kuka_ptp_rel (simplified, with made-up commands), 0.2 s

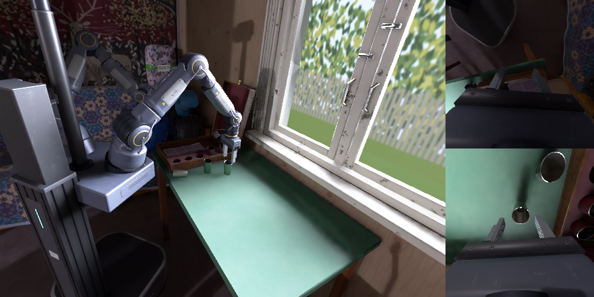R joints 16 40 -27 90 2 42 -2, 436 -473 104, 0 0 -100, 58 81 0, 65. L joints -25 43 9 112 -35 43 3, 373 11 152, 0 0 -100, 85 52 0, 55. Torso joints 549. Base. Camera -550 -783 669, 84 30 -45, 36 -93 6

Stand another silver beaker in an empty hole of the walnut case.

R: PTP_REL {A1 0.12, A2 0.15, A3 0.06, A4 -0.07, A5 0.05, A6 -0.10, A7 -0.06}
